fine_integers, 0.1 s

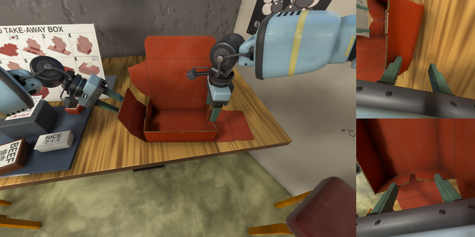R 581 -119 84, 1 2 -100, 100 2 1, 75. L 593 213 91, 8 -71 -69, -1 70 -72, 54. Base. Head 0 50. Camera 223 1 457, 64 0 -77, 0 -100 0
58093,-11937,8365,-21896,-22422,-282,7498,59340,21254,9111,-677,28251,-11948,5436,0,0,0,5,8736

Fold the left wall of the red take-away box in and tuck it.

57946,-12061,6783,-21761,-22343,-30,7594,60086,18856,9202,945,27368,-11531,7436,-2,9,1,2,8738
